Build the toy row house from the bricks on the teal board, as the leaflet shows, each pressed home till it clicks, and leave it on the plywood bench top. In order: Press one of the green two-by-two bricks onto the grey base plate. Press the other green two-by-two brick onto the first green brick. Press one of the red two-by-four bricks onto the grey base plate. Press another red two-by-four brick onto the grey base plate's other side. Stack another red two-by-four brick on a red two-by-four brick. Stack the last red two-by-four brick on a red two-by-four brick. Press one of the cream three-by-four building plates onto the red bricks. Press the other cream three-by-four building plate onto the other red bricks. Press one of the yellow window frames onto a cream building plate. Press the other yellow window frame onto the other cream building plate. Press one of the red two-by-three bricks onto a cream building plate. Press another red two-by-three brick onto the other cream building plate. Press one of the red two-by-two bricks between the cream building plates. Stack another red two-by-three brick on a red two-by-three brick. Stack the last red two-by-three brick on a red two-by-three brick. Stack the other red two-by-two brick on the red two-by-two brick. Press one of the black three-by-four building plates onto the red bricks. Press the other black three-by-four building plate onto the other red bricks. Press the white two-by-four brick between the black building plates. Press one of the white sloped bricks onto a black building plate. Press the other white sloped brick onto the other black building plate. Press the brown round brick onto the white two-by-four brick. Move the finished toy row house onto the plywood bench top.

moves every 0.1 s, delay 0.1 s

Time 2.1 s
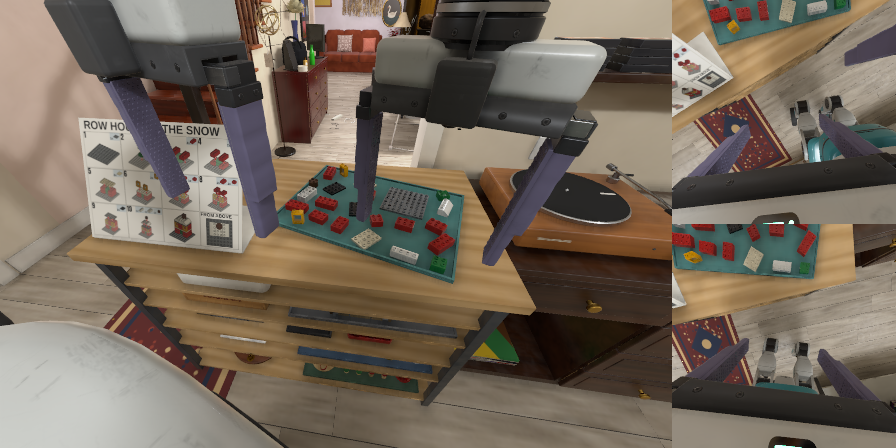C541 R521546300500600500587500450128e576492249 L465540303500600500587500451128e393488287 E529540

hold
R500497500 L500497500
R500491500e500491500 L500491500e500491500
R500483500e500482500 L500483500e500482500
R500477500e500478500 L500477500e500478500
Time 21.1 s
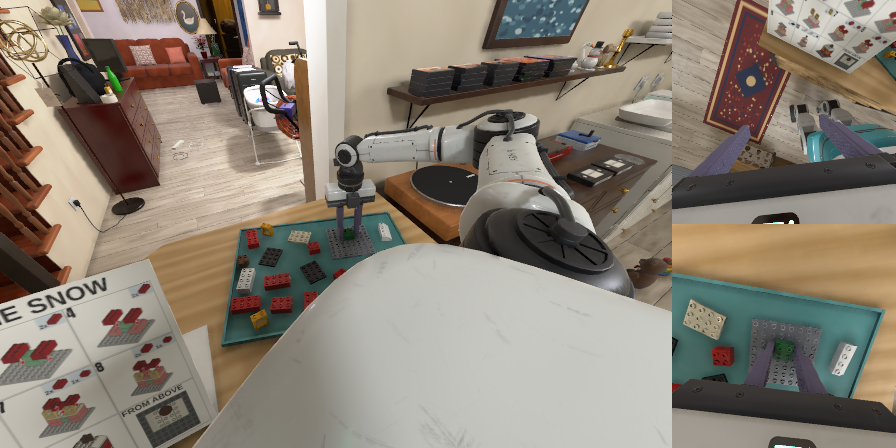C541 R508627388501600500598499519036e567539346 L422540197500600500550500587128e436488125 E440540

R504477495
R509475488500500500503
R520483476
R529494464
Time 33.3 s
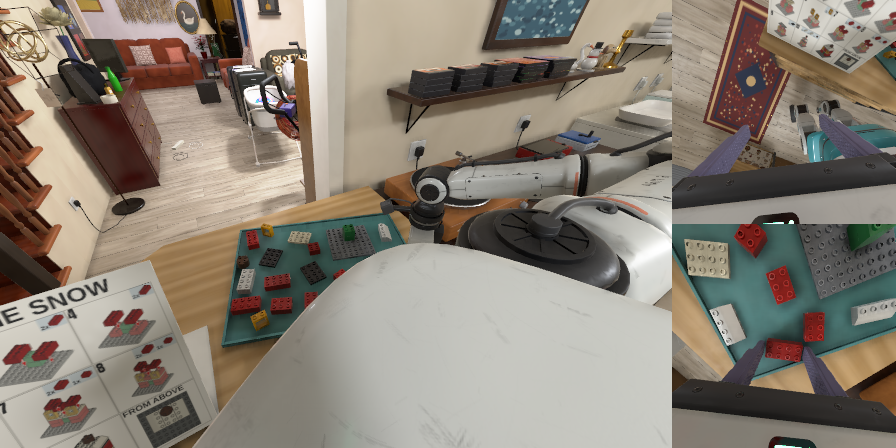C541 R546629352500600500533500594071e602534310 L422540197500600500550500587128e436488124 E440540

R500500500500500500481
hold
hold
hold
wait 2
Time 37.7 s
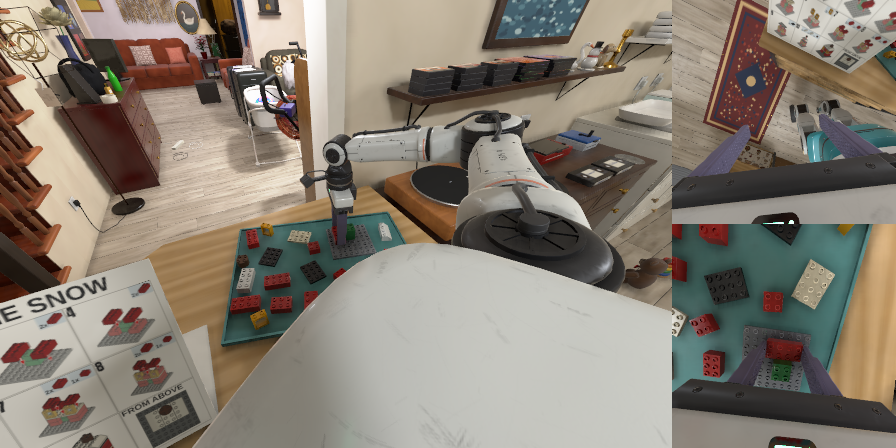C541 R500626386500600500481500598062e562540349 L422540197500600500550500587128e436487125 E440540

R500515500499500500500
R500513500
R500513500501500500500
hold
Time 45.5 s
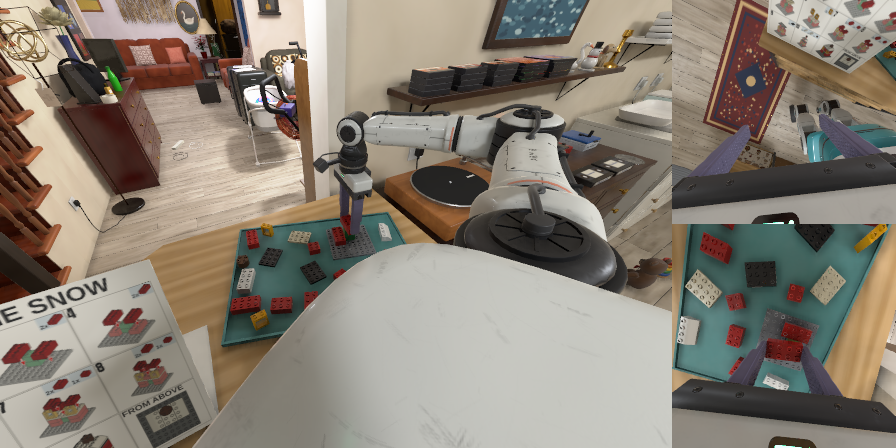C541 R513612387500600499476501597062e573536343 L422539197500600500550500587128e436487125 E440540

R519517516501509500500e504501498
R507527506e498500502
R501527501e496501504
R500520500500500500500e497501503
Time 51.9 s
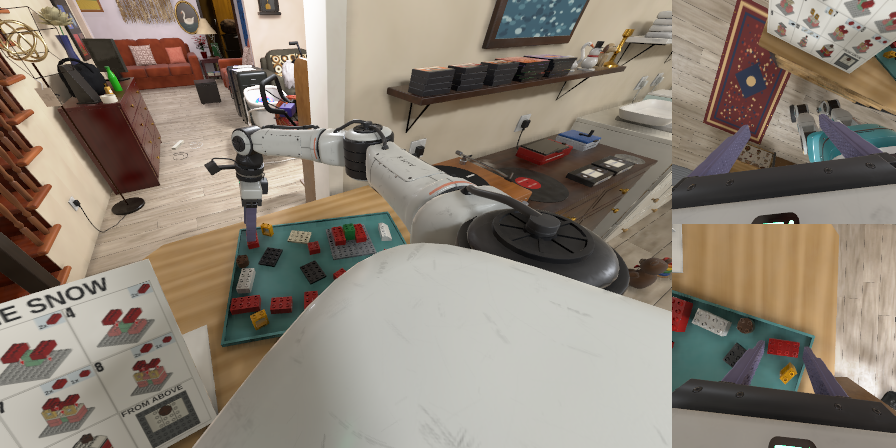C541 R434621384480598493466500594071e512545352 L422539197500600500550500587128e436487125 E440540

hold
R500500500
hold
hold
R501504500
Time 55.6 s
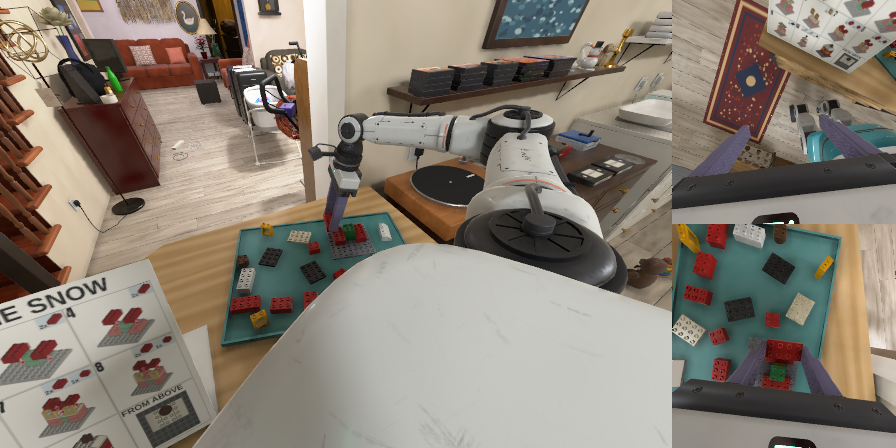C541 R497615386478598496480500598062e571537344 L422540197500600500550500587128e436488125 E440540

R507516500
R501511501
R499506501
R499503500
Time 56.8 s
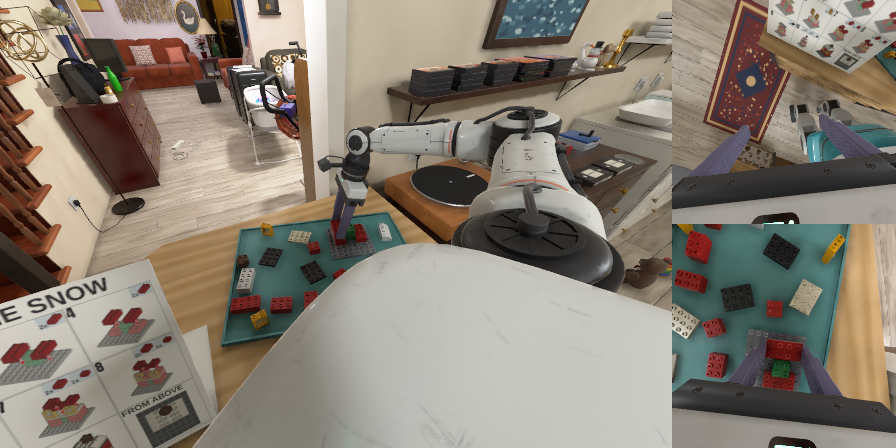C541 R499620386479598496481500598062e572537344 L422540197500600500550500587128e436487125 E440540

R503502501
R501502500
R500503499
R500504500
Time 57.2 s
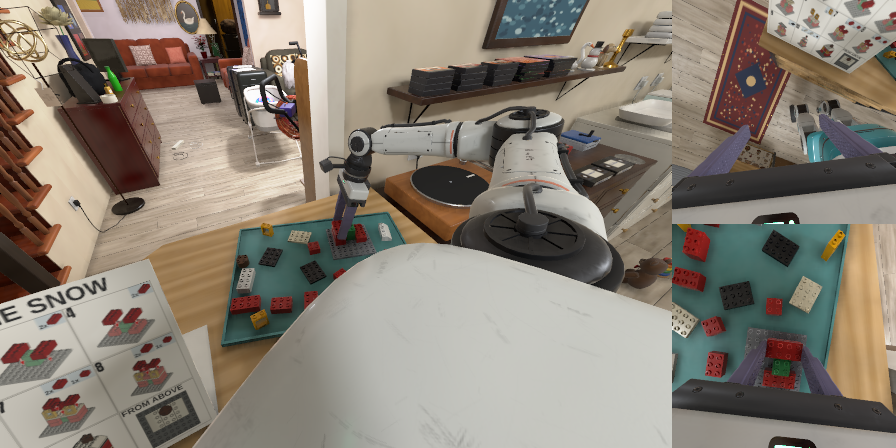C541 R500621386478598496481500598062e572537344 L422540197500600500550500587128e436487125 E440540

R500507500
R501511500
R501514500
R501515500
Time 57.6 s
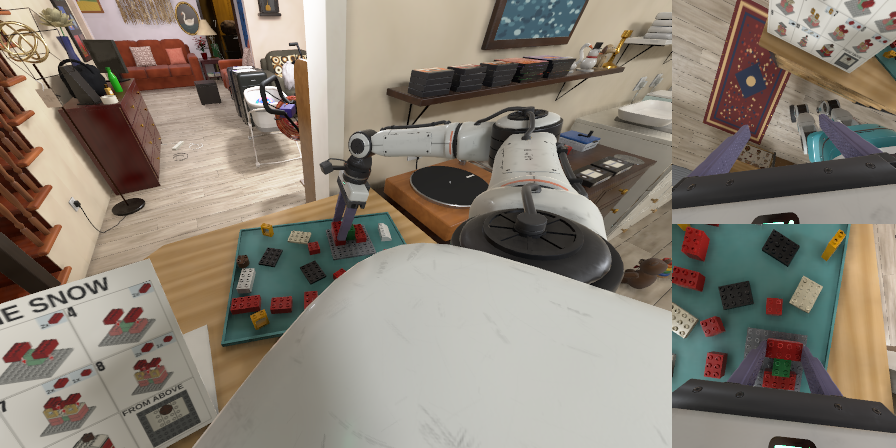C541 R500622387477597496481499598062e572537344 L422540197500600500550500587128e436488125 E440540

R501514500
R501513500501500499500
hold
R501512500
R501507500500500499500
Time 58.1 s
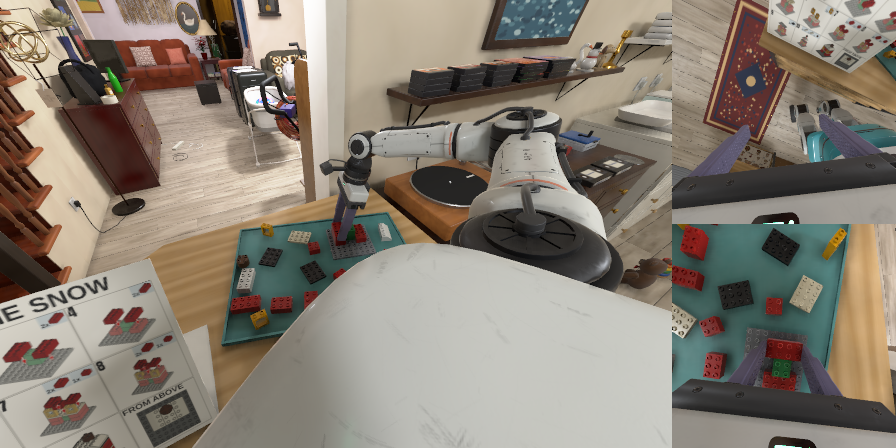C541 R500622387478597496481500598062e571537344 L422540197500600500550500587128e436488125 E440540

R501502500
R500499500
R500497500
R500496500
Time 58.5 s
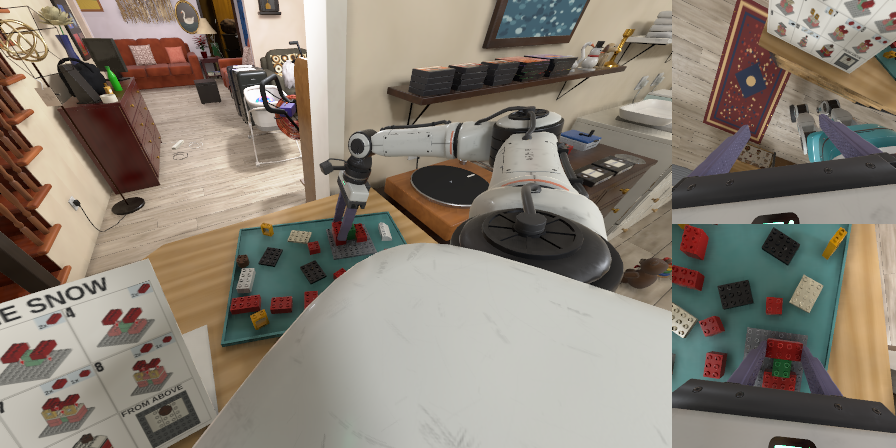C541 R500621386479598496481500598062e572537344 L422539197500600500550500587128e436487125 E440540

hold
hold
R500500500
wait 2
R500502500
R500504500500500500510
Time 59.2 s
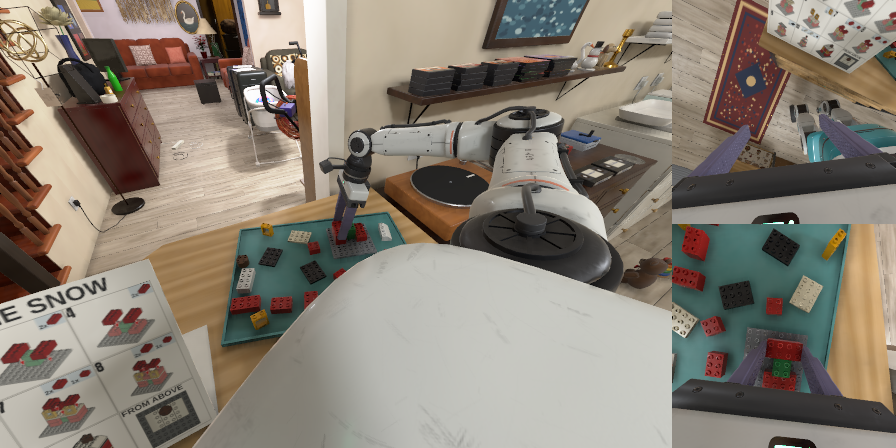C541 R500622386479598496481500598062e572537344 L422540197500600500550500587128e436487125 E440540

R500503500500500500506
hold
hold
hold
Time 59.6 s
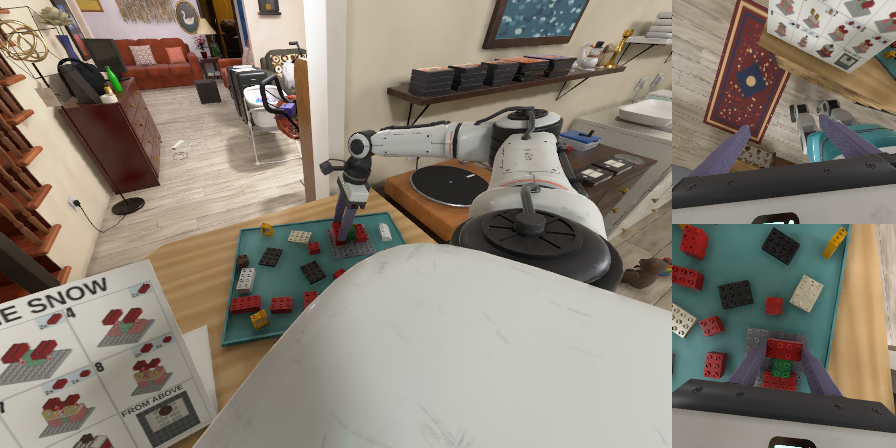C541 R500622386478598496481500598068e572537344 L422540197500600500550500587128e436487125 E440540

hold
R500498500
R500491500500500498500
R500483500501501497500
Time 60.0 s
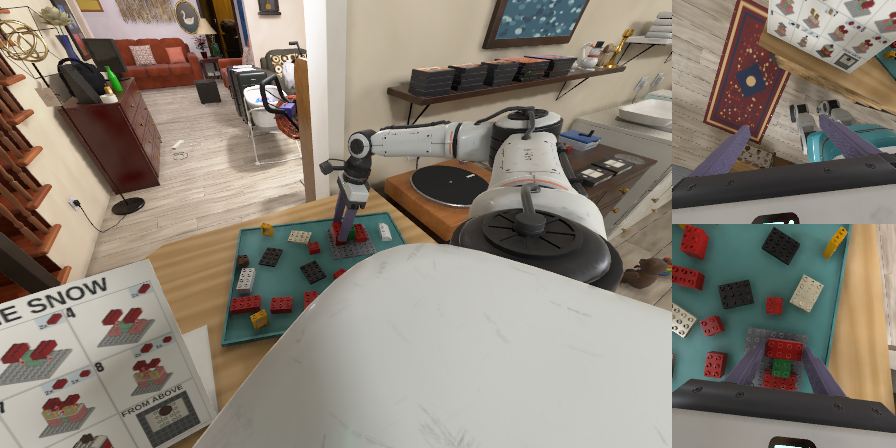C541 R500619386480598496481500598068e572537344 L422540197500600500550500587128e436488125 E440540

R497476497501501497500
R493473491501502497503
R481482479500510496500
R469495468500520496500
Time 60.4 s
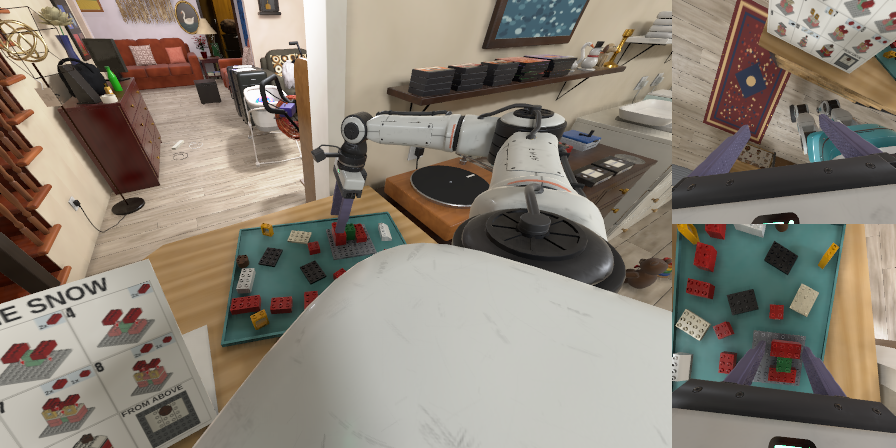C541 R496611381484599499489500599068e571537344 L422540197500600500550500587128e436487125 E440540

R462503462500528496500
R460505459499533497500
R459506458498537497500e465504515 Le500500500
R460507458498541497500
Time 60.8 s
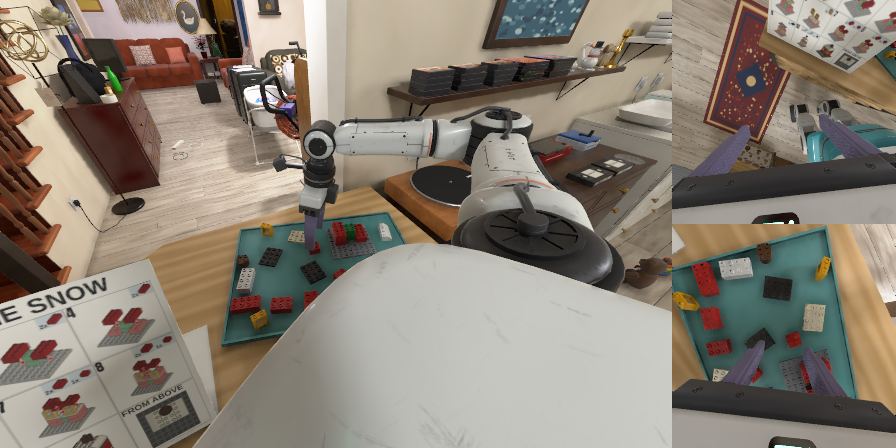C541 R479613364491599504536500593071e559539350 L422540197500600500550500587128e436487125 E440540

R459505459498542497500
R461507457497542498500
R460506458497540499500
R460506457496537499500e445505502
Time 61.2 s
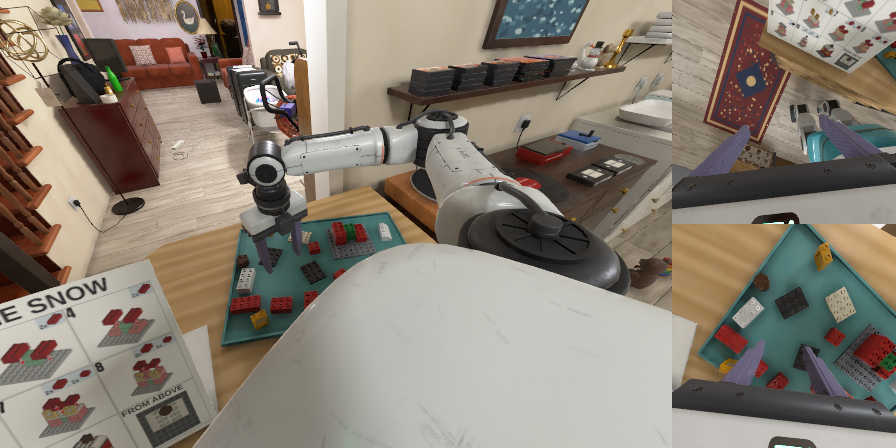C541 R461615345497600505584499555071e537542355 L422540197500600500550500587128e436487125 E440540

R460506458496532499500
R464506462496527499500
R476509474497517500500
R488512487499508501500
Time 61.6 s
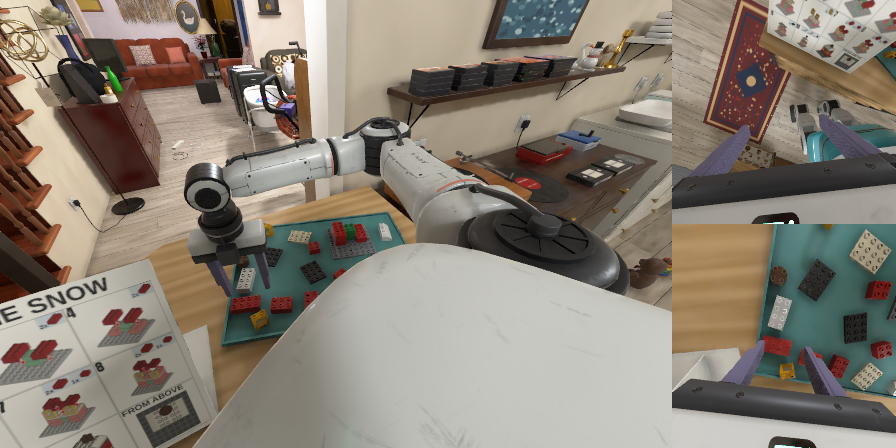C541 R446619329501600501598499517071e517545353 L422540197500600500550500587128e437487125 E440540

R495510495
R499507499
R500504500499500500500
hold
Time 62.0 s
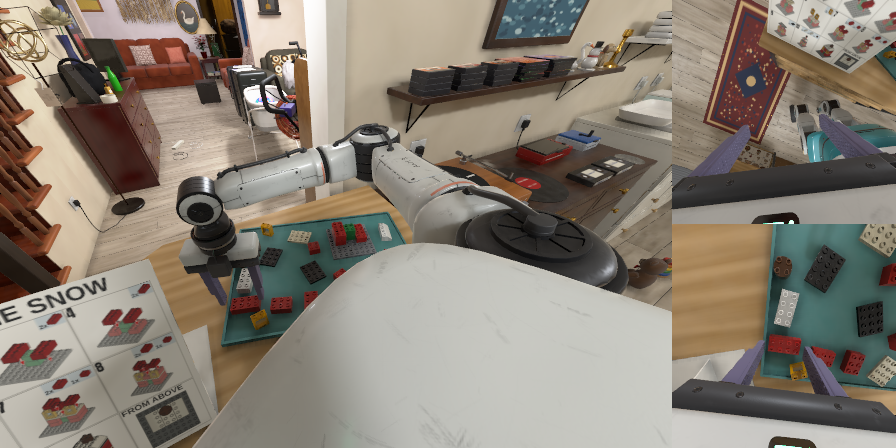C541 R445622329500600500599500516071e515546353 L422540197500600500550500587128e436487125 E440540

hold
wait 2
R500503501
R501507501501500501500
R501512500
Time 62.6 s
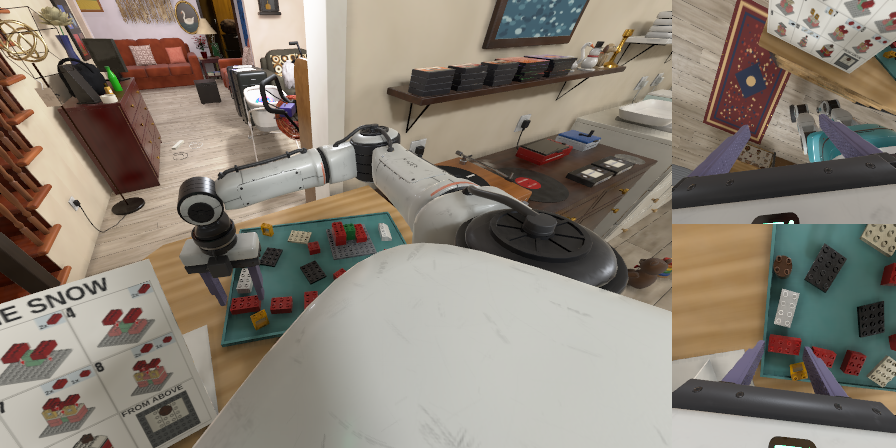C541 R445623329500600500599500516071e516547353 L422540197500600500550500587128e436488125 E440540

R501516500500500500500
R500513500
R500507500
R500503500
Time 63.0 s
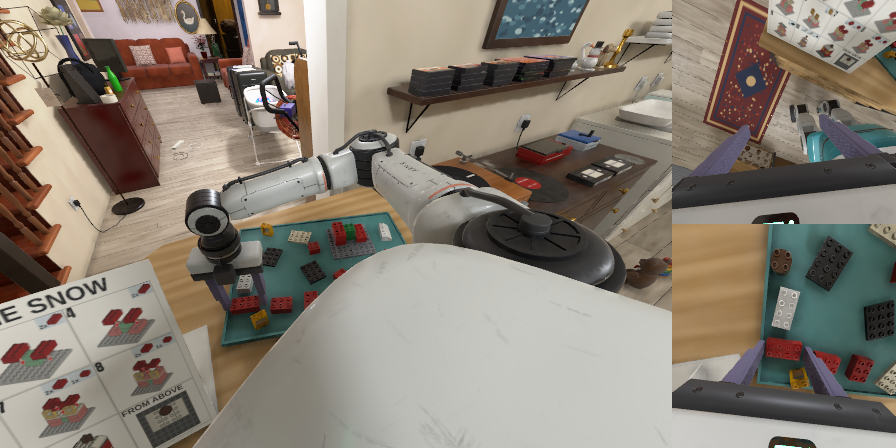C541 R445628329500600500599500516071e516549352 L422540197500600500550500587128e436487125 E440540

hold
hold
R500500500500500500481
hold
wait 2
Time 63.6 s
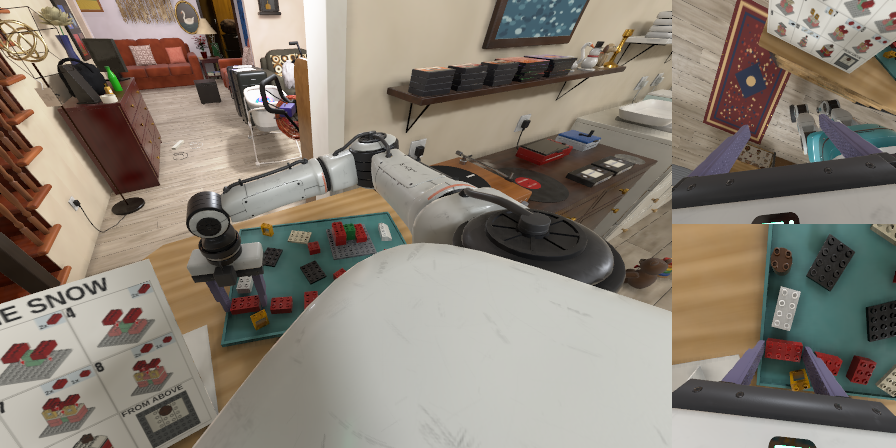C541 R445629329500600500599500516070e516549352 L422540197500600500550500587128e436488125 E440540

hold
hold
hold
hold
R500492501
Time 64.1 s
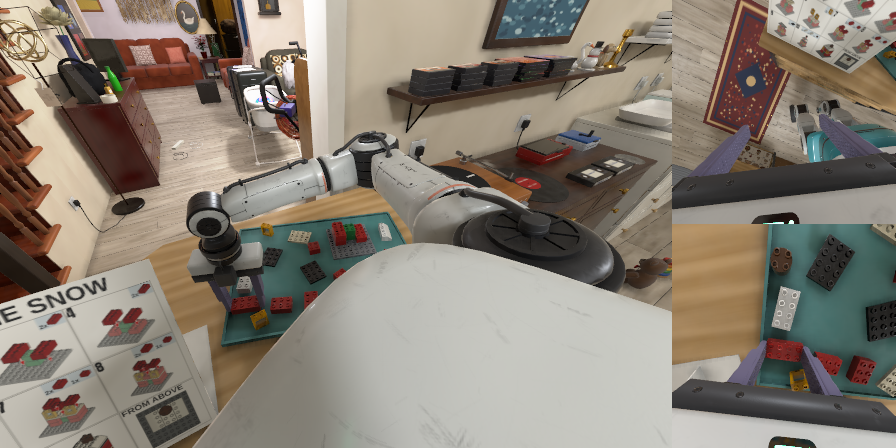C541 R445629329500600500599500516062e516549352 L422540197500600500550500587128e436487125 E440540

R502483502
R510479508500496500500e512486504
R520480517500491500500e525485506
R532485527500484500500
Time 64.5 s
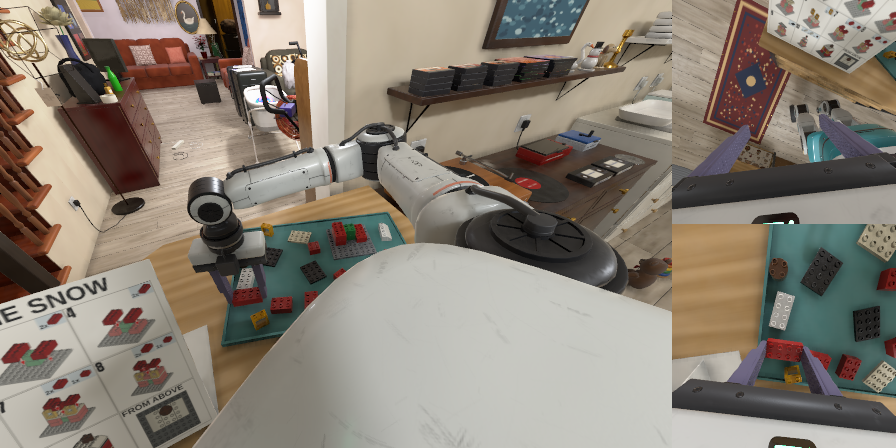C541 R451619334499600500597501526062e522544354 L422539197500600500550500587128e436487125 E440540

R542491535500478499500
R545493539500472499500
R546494539500468499500
R546494539500465499500
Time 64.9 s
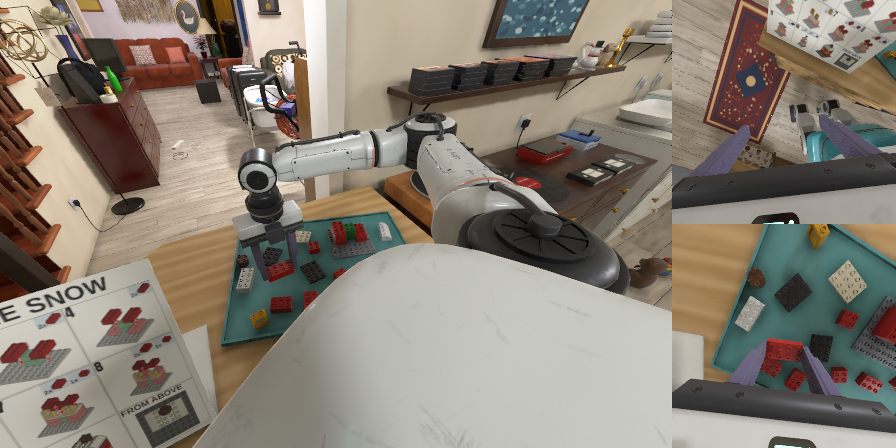C541 R471616351499600500576501565062e544541354 L422539197500600500550500587128e436487125 E440540

R546494539500464499500
R546494539500463499500
R546494539501462499500
R545494539501464500500
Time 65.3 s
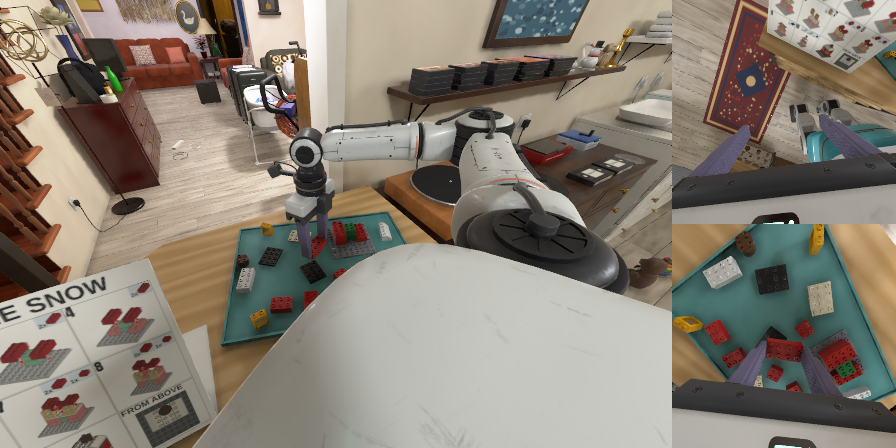C541 R489614366500600499536501593062e562539349 L422539197500600500550500587128e436487125 E440540

R545494539501466500500
R546494539501470499500
R545495538501474499500
R537503532501481500500
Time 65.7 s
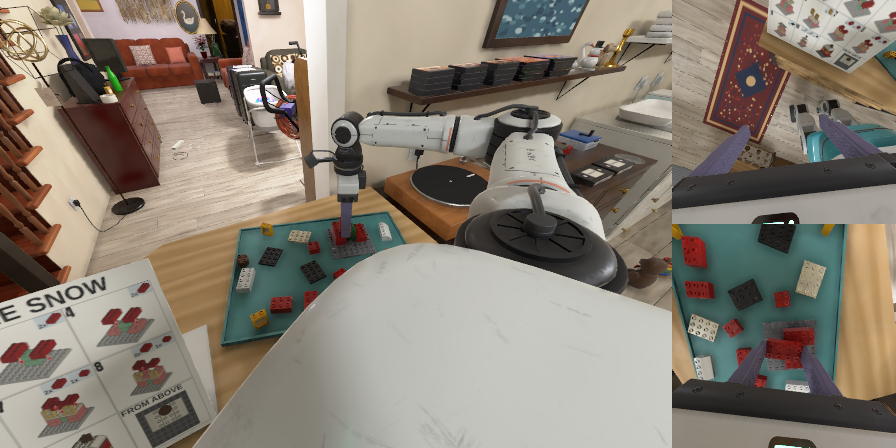C541 R511611385499600500488500599062e573537343 L422539197500600500550500587128e436487125 E440540

R528513524501488500500
R515518513501494499500
R504518504
R500513500
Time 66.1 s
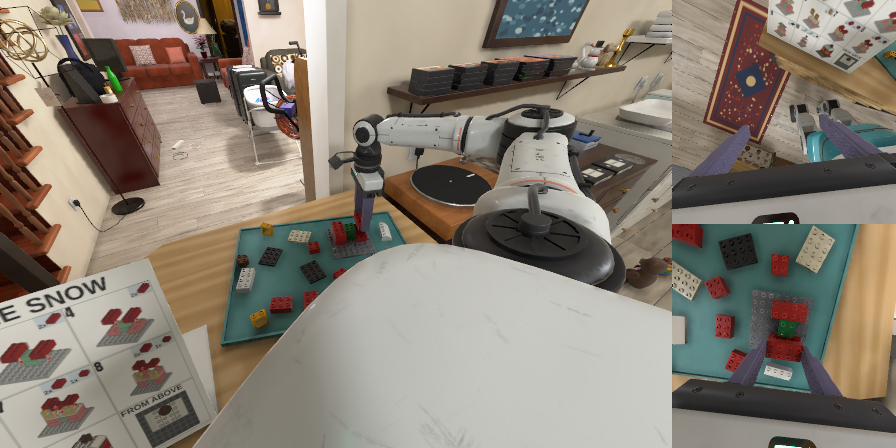C541 R517618389500600500480500598062e574536342 L422539197500600500550500587128e436487125 E440540

R500506500500500500500
R500502500
R500501500
R500501500
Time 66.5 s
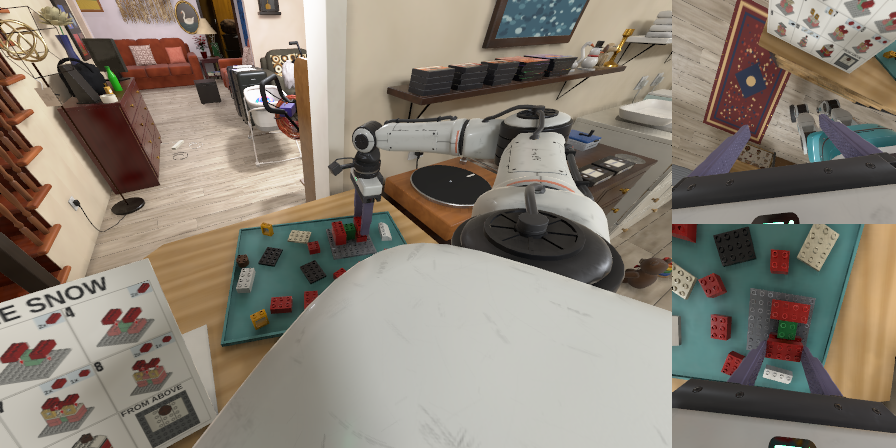C541 R517620389500600500480500598062e574536342 L422539197500600500550500587128e437487125 E440540

hold
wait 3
R497501500
R496501499
R497502499
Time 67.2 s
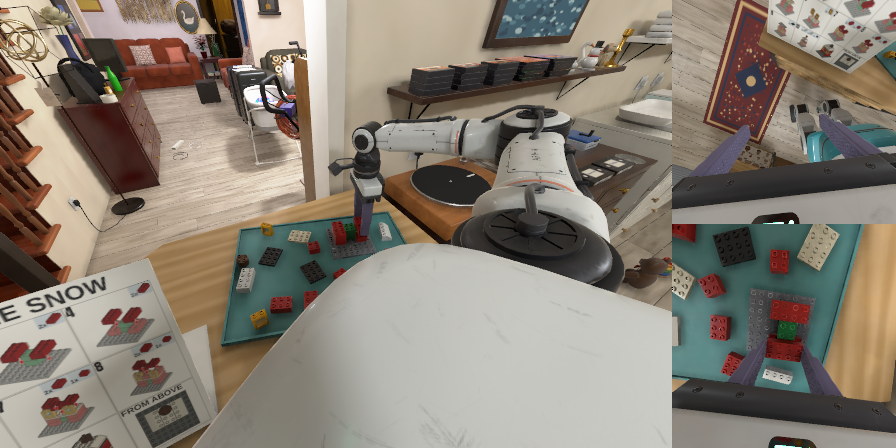C541 R516620389500600500481500598062e573537343 L422539197500600500550500587128e436487125 E440540

R499502500
R500503500
R500504500
R500507500
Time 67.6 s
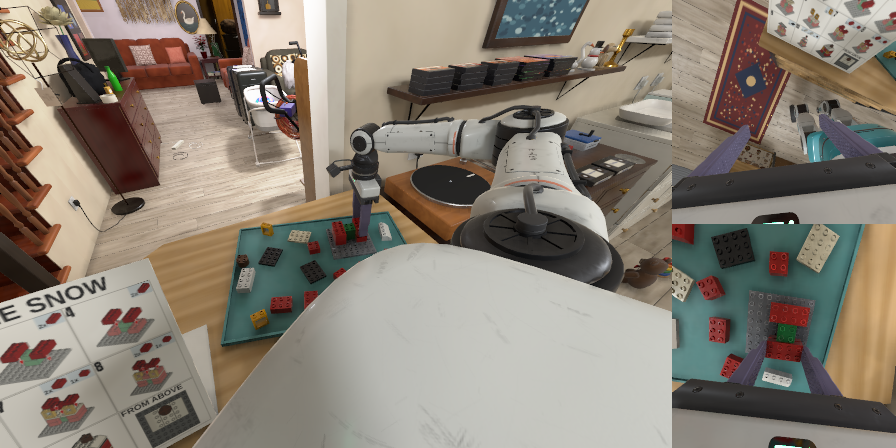C541 R516621389500600500480500598062e573537343 L422539197500600500550500587128e436487125 E440540

R500511500
R500514500499500500500
R500515500498500500500
R500513500500500500500
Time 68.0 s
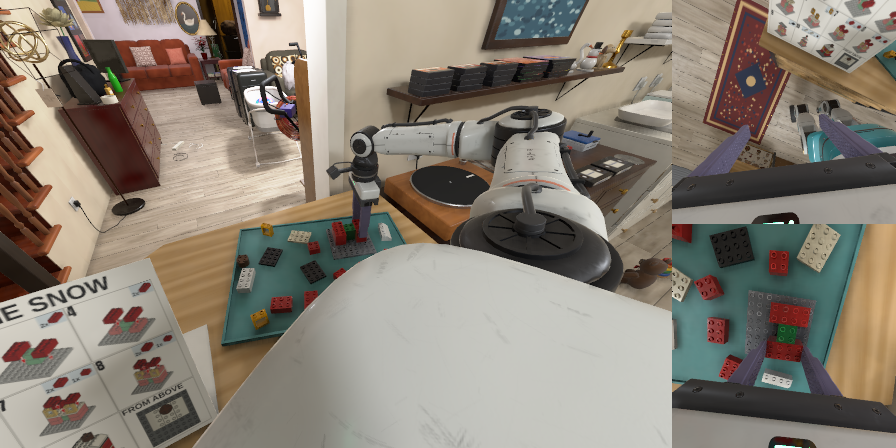C541 R516622390500600500481500598062e572537344 L422540197500600500550500587128e436488125 E440540

hold
hold
R500512500
R500507500
R500502500
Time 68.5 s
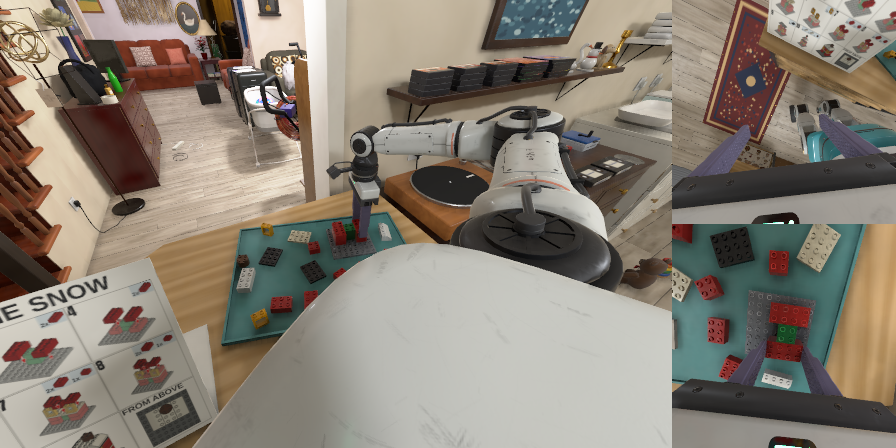C541 R516622390500600500481500598062e572537344 L422540197500600500550500587128e436488125 E440540

R500499500
R500497500
hold
hold
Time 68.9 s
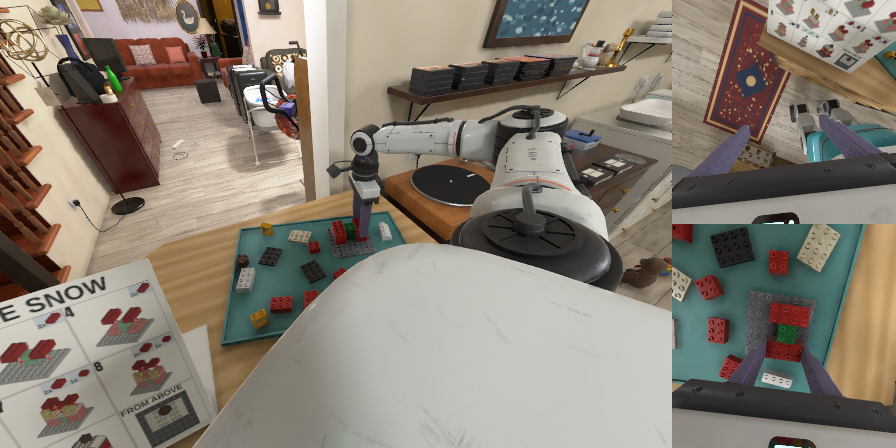C541 R516621389500600500481500598062e573537343 L422539197500600500550500587128e437487125 E440540

R500499500
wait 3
R500501500
R500503500500500500510
R500502499500500500506
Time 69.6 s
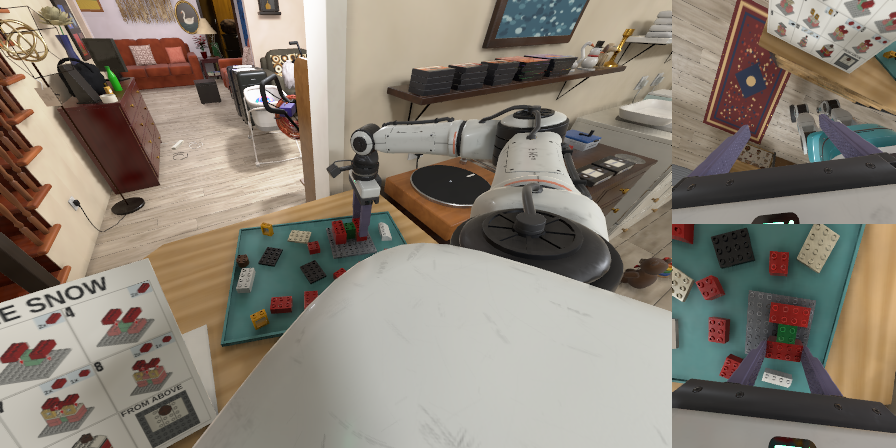C541 R516621389500600500481500598062e573537343 L422539197500600500550500587128e437487125 E440540

hold
R500500500
hold
hold
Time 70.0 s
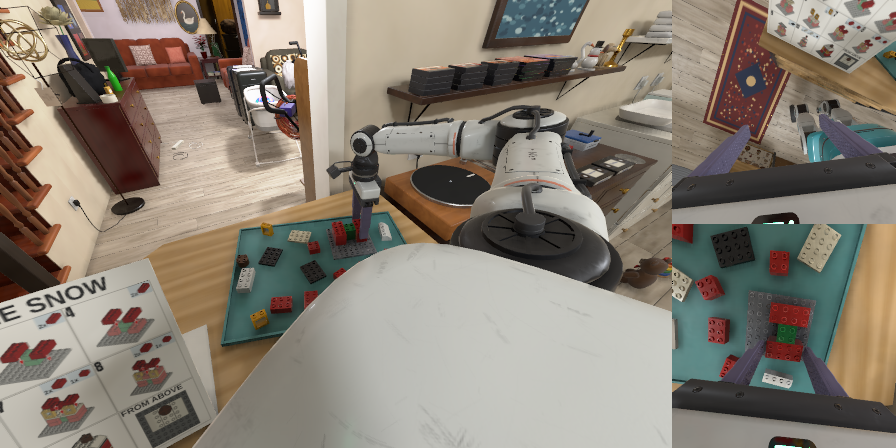C541 R516622389500600500481500598068e573537343 L422539197500600500550500587128e436487125 E440540

R500499500
R500491500
R499483499500499500500
R498476493500498500500
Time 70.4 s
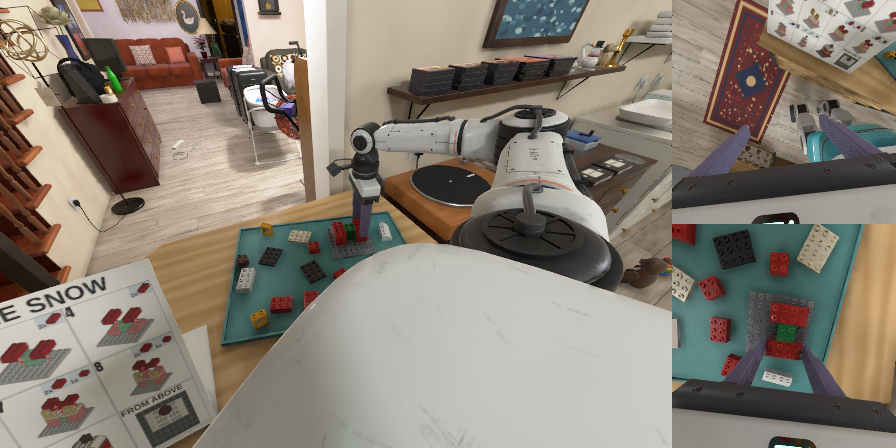C541 R516618389500600500480500598068e573536343 L422539197500600500550500587128e436487125 E440540

R497475483500496500478
R494486466500488500500e513501491 Le500499500
R491500450499479499500
R489508442499471500500
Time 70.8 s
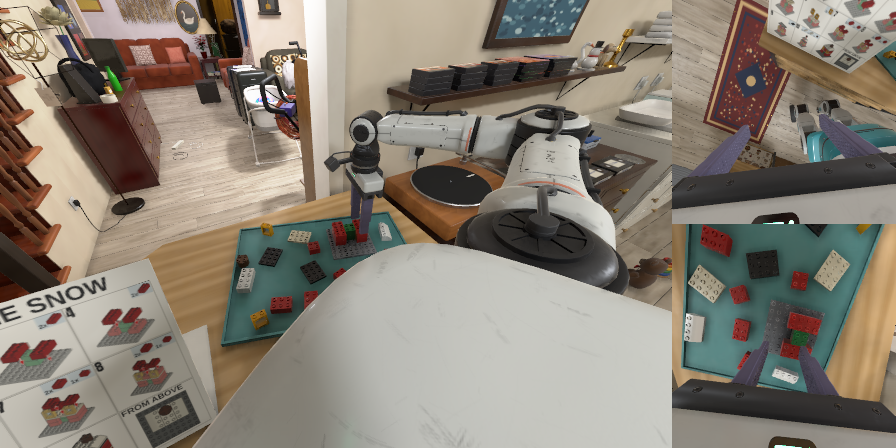C541 R513612375500600500463500593046e578536339 L422539197500600500550500587128e436487125 E440540

R489511440499467500500
R489511440499465500500
R489511440499464500500
R489511441499465500500
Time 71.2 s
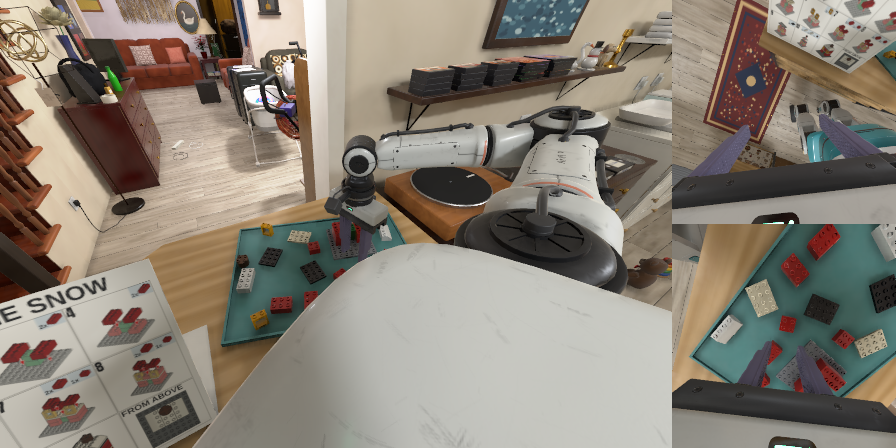C541 R508617349500600501421500561046e581535337 L422539197500600500550500587128e436487125 E440540

R490510446499469500500
R493508460499477500500
R495506475499485500500
R497506489499493500500
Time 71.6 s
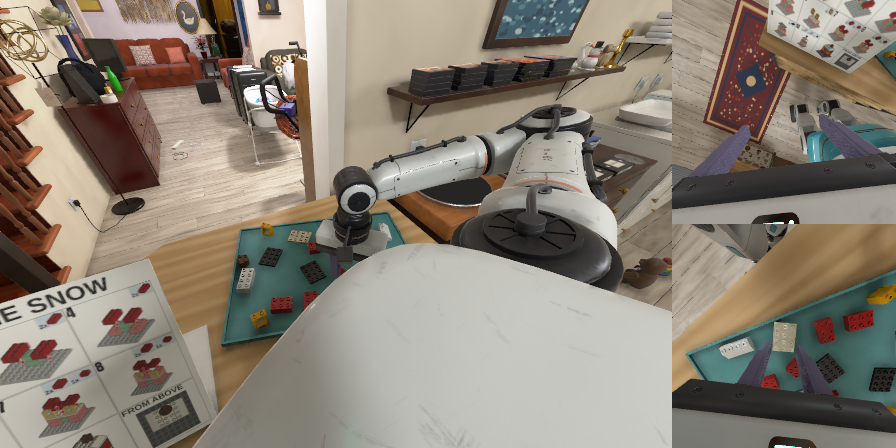C541 R504620331500600500404500529046e577536340 L422539197500600500550500587128e437487125 E440540

R499505497
R500503500
R501501500500500500500
hold
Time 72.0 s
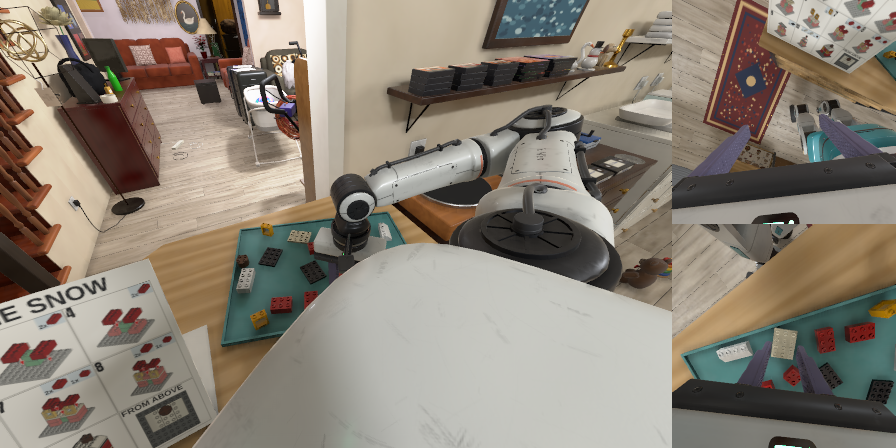C541 R504622330500600500404500527046e576536341 L422539197500600500550500587128e437487125 E440540

R500500500
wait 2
R500510500
R500518500
R500517500
